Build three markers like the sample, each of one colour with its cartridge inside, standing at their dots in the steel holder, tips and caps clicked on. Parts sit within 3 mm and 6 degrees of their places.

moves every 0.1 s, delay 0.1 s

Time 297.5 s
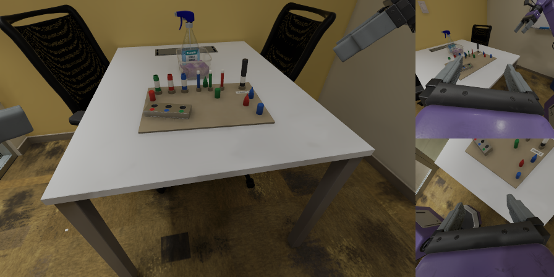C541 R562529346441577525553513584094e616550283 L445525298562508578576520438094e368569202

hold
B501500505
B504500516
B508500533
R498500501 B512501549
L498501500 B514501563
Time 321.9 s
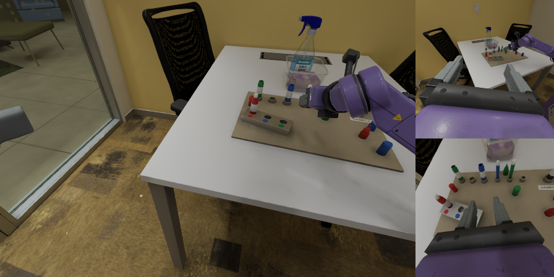C540 R579573375510556582599501487038e625578274 L444526300562508578575520438094e367570203

R557503476498514500500
R555506479498513499500
R554509483499513499500e503522477
R554514487499512499500e502521476
R554517491499512500500e501519478
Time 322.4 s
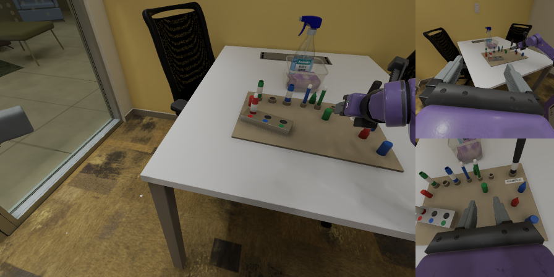C540 R600576366524557579596500471038e627589264 L444526300562508578575520438094e367570204

R553518493499511500500e500517479
R546517495500509500500
R535514496500507500500
R523510498500505500500
R513505499
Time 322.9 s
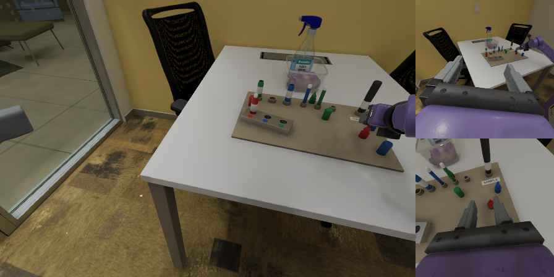C540 R616583364532557576592500461038e627596258 L445527298562508578576520438094e368572202

R507503500
hold
hold
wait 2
R502504503
R503510506
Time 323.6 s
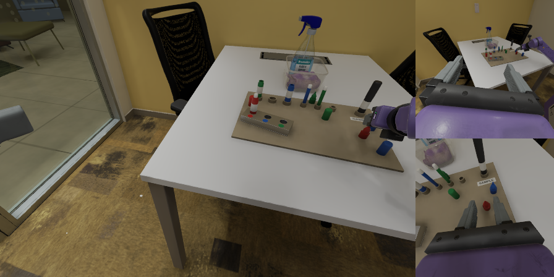C540 R619582364534557575591500459038e626595257 L444526300562508578575520438094e367570204

R506516511
R507520513500501500500
R507519513
R506516511
R504510507
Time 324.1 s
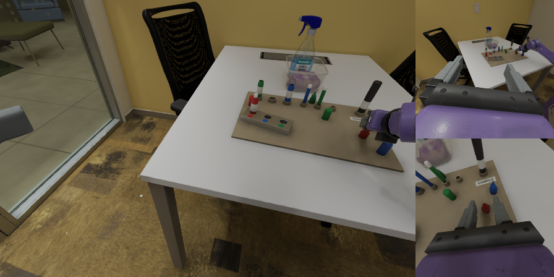C540 R621588368534557574591500458038e626596257 L444526300562508578575520438094e367570204

hold
hold
hold
R500500500500500500462
hold
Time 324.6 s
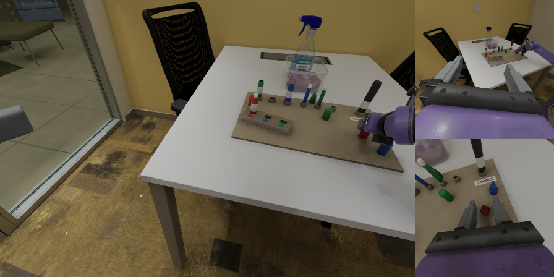C540 R622591370534557574591500458038e626596257 L444526300562508578575520438094e367570204

hold
hold
R500499500
R499493500500499500500
R497486501
R491481503500497500500
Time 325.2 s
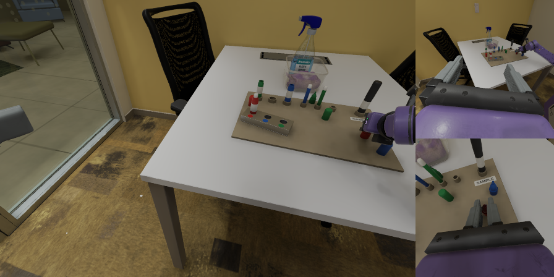C540 R622590370534557574591500458016e626596257 L444526300562508578575520438094e367570204

R482481506500494500500
R470483510500490500500
R459484514500486500500
R448483518500482500500
R439481521500479500500
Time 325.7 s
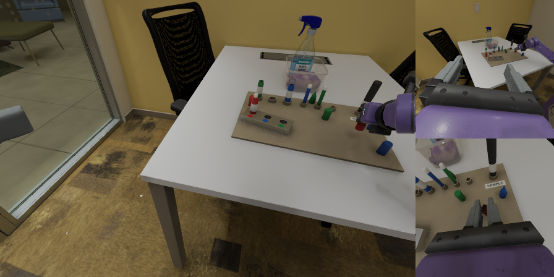C540 R612583373526558578595500468016e626591263 L444526300562508578576520438094e367570204

R433480522500477500500
R430479522500476500500
R429479522500476500500
R429479522501476500500
R429479521501476501500
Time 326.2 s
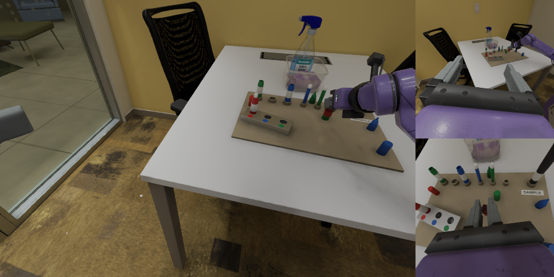C540 R586575382502558581600499498016e625578274 L444526300562508578576520438094e367570203

R430479521501476501500
R430479520500476501500
R430479520500476501500
R431480520500476501500
R434481519501477501500
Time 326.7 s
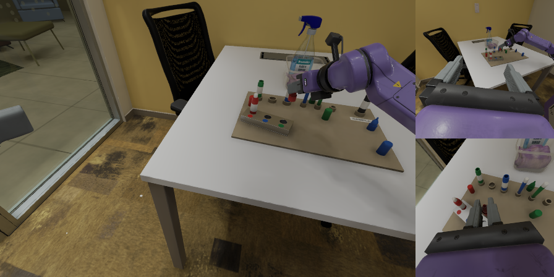C540 R559567390476558578596500530016e618563286 L444526300562508578576520438094e367570204

R443484516501480501500
R454489513501484501500
R469498509501489500500
R481506505501493500500
R490508502
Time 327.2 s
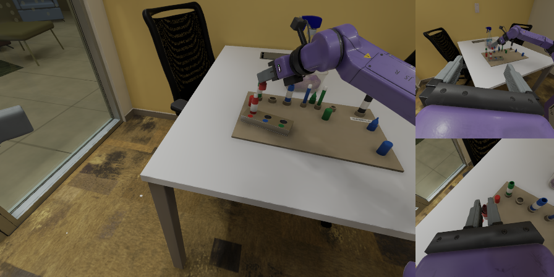C540 R540563396459558570586500551016e611556294 L444526300562508578576520438094e367570203

R496506501
hold
hold
hold
hold
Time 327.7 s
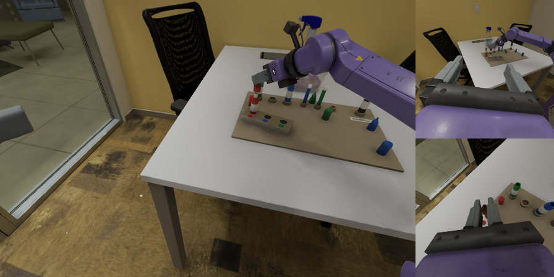C540 R538565397457557570585500553016e610556294 L444526300562508578575520438094e367570204

R501504500
R501509500
R501515500
R500519500
R500520500
R500520499
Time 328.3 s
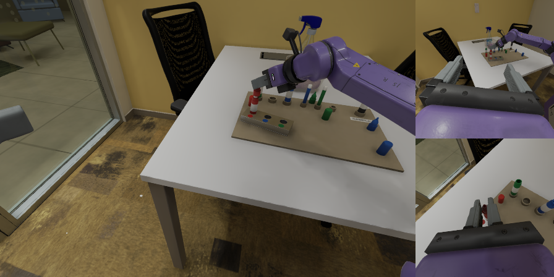C540 R538569397457557570585500553016e611557294 L444526300562508578575520438094e367570203

R500518500
R500520500
R500521502
R500518502
hold
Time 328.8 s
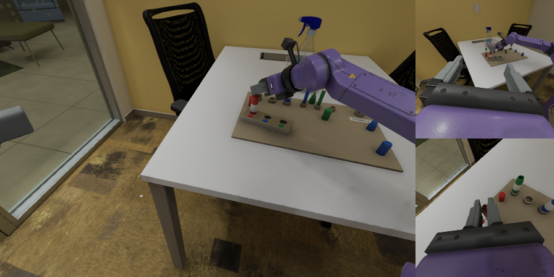C540 R538573397456555571585499553016e613560293 L444526300562508578575521438094e367570204

R501512502
R501506502496500499500
R501500502
R500494502
R500489501
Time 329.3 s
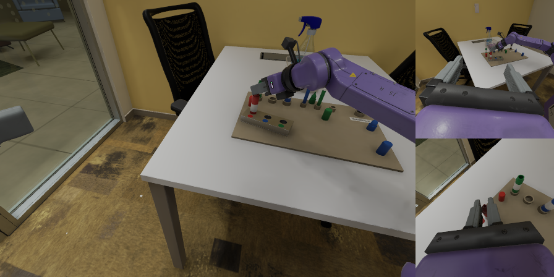C540 R538573397457557570585500553016e612559294 L444526300562508578575520438094e367570204

R500488501
hold
hold
hold
hold
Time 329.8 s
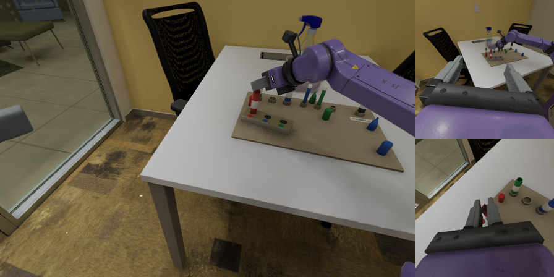C540 R538570397457558569585500553016e611558294 L444526300562508578575520438094e367570204

hold
R500503500
R500507500
R500510500
R500510500
R500507500
hold
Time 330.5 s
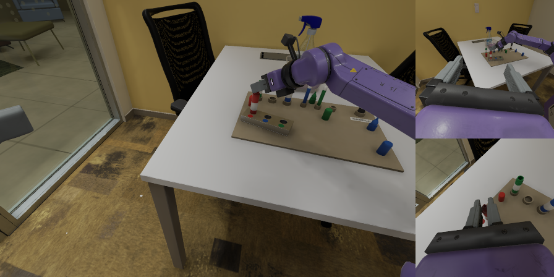C540 R538572397457558569585500553016e612559293 L444526300562508578575520438094e367570204

hold
hold
hold
R500501500500500500527
hold
hold
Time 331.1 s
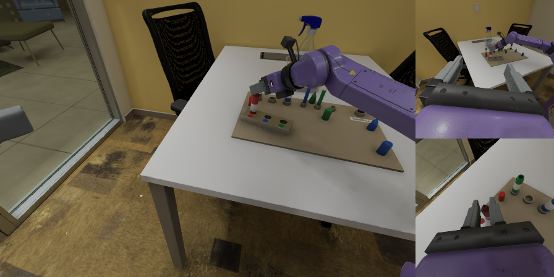C540 R538573397457558570585500553043e612559293 L444526300562508578575520438094e367570204

hold
R500495500
R500487500
R502477502500499500500
R506468504500497500500
R513467510501494501500
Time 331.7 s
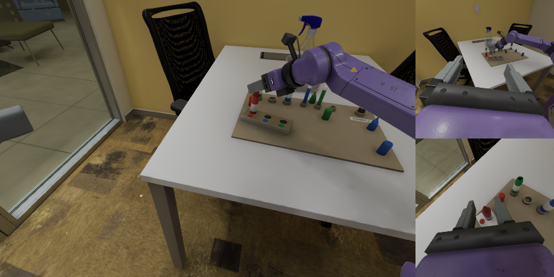C540 R538569397457558569585500553043e611557294 L444526300562508578575520438094e367570203

R522473516501490501500
R527486523502487502500
R529501527502486502500
R522515527502488502500
R512528523502491501500
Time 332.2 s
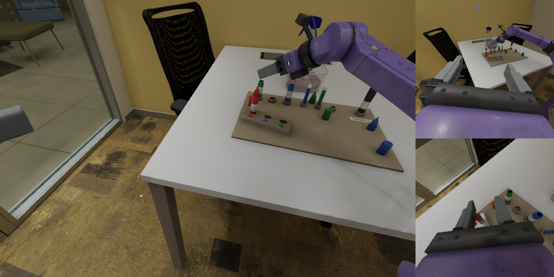C540 R547562404446556563576500565043e608557297 L444526300562508578576520438094e367570204

R501538519
R494546517
R491544514
R491536510
R493524506
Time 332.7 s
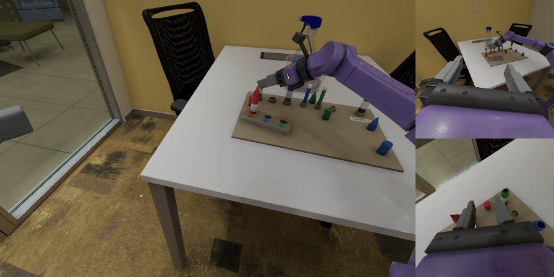C540 R547577412442555560572500569043e606562301 L444526300562508578576520438094e367570204

R496513503
R498507501
hold
hold
hold
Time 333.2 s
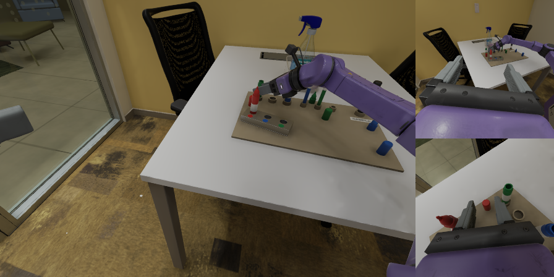C540 R545582413442554561572500569043e606563301 L444526300562508578575520438094e367570203

hold
R498505503
R495510507
R491516511
R489519513
R490519512
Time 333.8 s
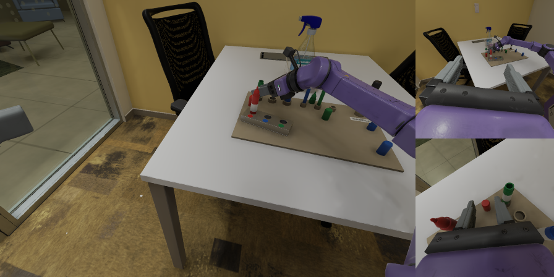C540 R544584414442555561572500569043e605563303 L444526300562508578575520438094e367570204

R491516510
R495511507
hold
hold
hold
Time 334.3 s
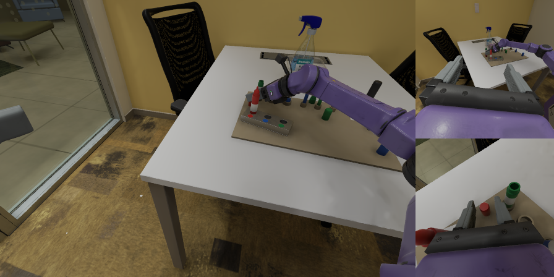C540 R541590418442555561572500569043e601565306 L444526300562508578576520438094e367570203

hold
R500500500500500500460
R500500500500500500460
R500500500500500500467
R500500500
R500497500
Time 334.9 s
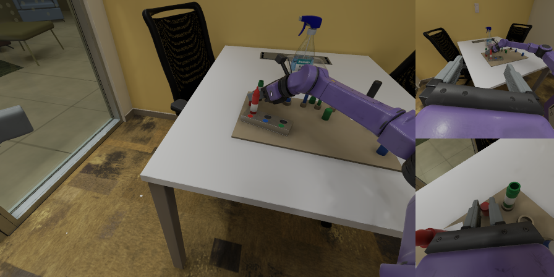C540 R541590418442555561572500569022e601565306 L444526300562508578575520438094e367570204

R500493499
R499486498
R499480496500501500500
R499471494
R499461491500502500500
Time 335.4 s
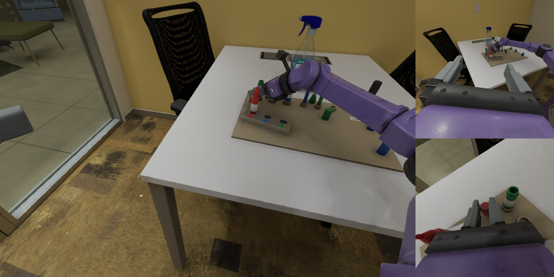C540 R541585417443555561573500569022e602563305 L444526300562508578575520438094e367570203

R498455489500503500500
R498453487500504500500
R497455483500505500500
R497458479500506500500
R496462474500508500500
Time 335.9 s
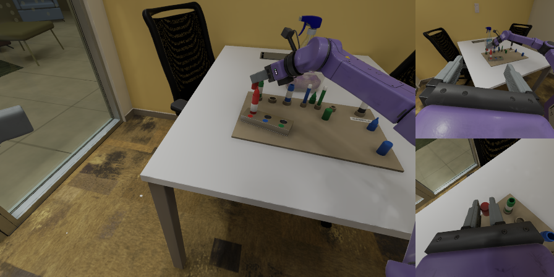C540 R540568412446554564576500565022e603556302 L444526300562508578575520438094e367570204

R496466469500509500500
R495472467499509500500
R495477467499509500500
R496487473499507500500
R497497480500505500500
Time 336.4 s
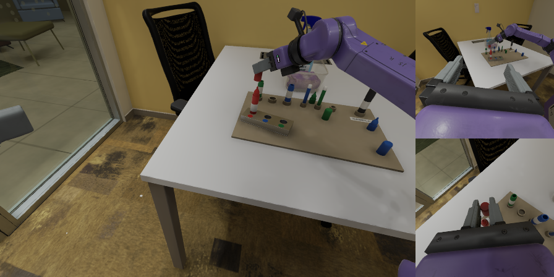C540 R538557400454555570584500555022e608552295 L444526300562508578575520438094e367570204

R498505489500503500500
R499506495
hold
hold
hold
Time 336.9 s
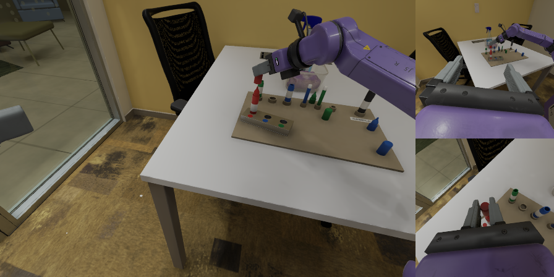C540 R538558397456555571585500553022e610553293 L444526300562508578575520438094e367570203

R500504499
R501509499
R501516499
R500521499
R500523500
R500522500
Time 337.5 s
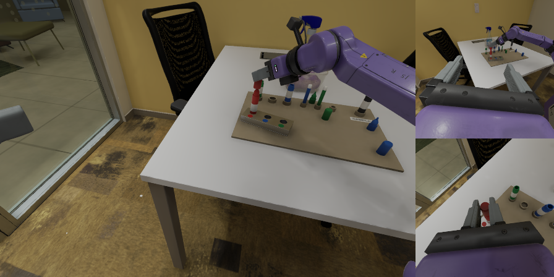C540 R538564397456555571585500553022e611555293 L444526300562508578575520438094e367570204

R500519500
R500517500
R500512500
R500510500
hold
